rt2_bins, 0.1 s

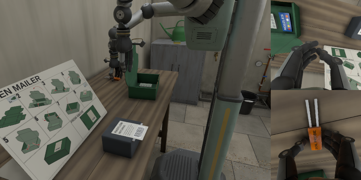R 605 -109 18, 0 1 -100, -14 -99 -1, 50, tips 0 -35 145, 23 33 146, 0 33 146, -23 33 146. L 377 233 215, 0 0 -100, -13 99 0, 0, tips 0 9 145, 23 -2 146, 0 -6 147, -23 -3 145. Base. Camera 72 928 460, 31 -85 -43, -94 -34 -1

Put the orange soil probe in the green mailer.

0 128 128 128 128 128 128 156 128 130 128 128 127 128 128 127 128 128 127 128 128 128 128 128 128 128 254 128 128 128 128 128 128 128 128 128 128 128 128 128 128 128
